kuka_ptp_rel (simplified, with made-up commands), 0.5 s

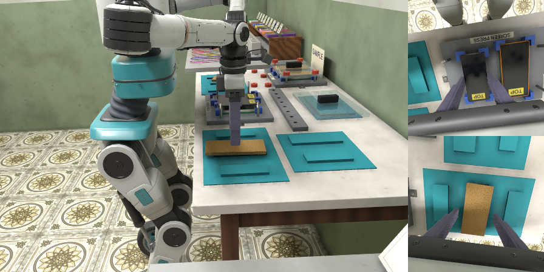R joints 112 82 -121 133 -94 82 53, 314 -333 55, 0 0 -100, -5 -100 0, 93. L joints 97 6 -103 104 -86 77 -83, 346 -39 53, 0 0 -100, -1 100 0, 60. Torso joints 346. Base. Camera 247 -1225 437, -2 92 -40, 100 0 -5

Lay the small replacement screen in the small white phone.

R: PTP_REL {A1 -1.89, A2 -0.44, A3 -0.87, A4 -0.58, A5 -1.88, A6 -2.03, A7 0.11}
L: PTP_REL {A1 -0.52, A2 -0.14, A3 -0.57, A4 -0.25, A5 -0.59, A6 -0.48, A7 0.49}
L: GRIP(57.4)
